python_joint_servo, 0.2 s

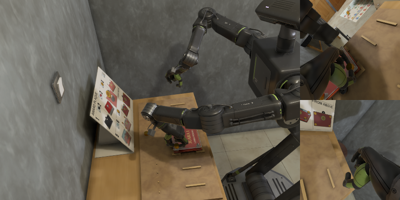R joints 114 55 -125 124 -121 88 -59, 442 -303 129, 1 0 -100, 64 -77 1, 21, tips 17 22 106, 17 72 108, 7 43 74, -10 41 65, -21 39 60. L joints 82 1 -103 43 -68 108 29, 484 70 41, 0 -1 -100, 97 -23 0, 8, tips 18 -30 106, 18 -63 108, 6 -44 67, -10 -40 59, -21 -40 54. Torso joints 417. Base. Camera 551 969 992, 2 -80 -59, -99 6 -11
right.servo_j([1.982, 0.963, -2.178, 2.167, -2.108, 1.541, -1.024])
right.gripper.move(0.021)
right.move_thumb(0.017, 0.022, 0.106)
right.move_index(0.017, 0.072, 0.108)
right.move_middle(0.007, 0.043, 0.074)
right.move_ring(-0.010, 0.041, 0.065)
right.move_little(-0.021, 0.039, 0.060)
left.servo_j([1.437, 0.026, -1.792, 0.743, -1.184, 1.888, 0.501])
left.gripper.move(0.008)
left.move_thumb(0.018, -0.030, 0.106)
left.move_index(0.018, -0.063, 0.108)
left.move_middle(0.006, -0.044, 0.067)
left.move_ring(-0.010, -0.040, 0.059)
left.move_little(-0.021, -0.040, 0.054)
torso.move(0.417)
base.move(0.000, 0.000, 0.000)

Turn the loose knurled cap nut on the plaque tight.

right.move_index(0.016, 0.072, 0.108)
right.move_middle(0.007, 0.044, 0.073)
right.move_ring(-0.010, 0.041, 0.066)
left.servo_j([1.476, -0.013, -1.875, 0.865, -1.338, 1.916, 0.177])
left.gripper.move(0.000)
left.move_thumb(0.018, -0.034, 0.104)
left.move_index(0.019, -0.057, 0.105)
left.move_middle(0.006, -0.044, 0.064)
left.move_ring(-0.010, -0.041, 0.057)
left.move_little(-0.021, -0.041, 0.053)
base.move(0.000, 0.000, -0.001)
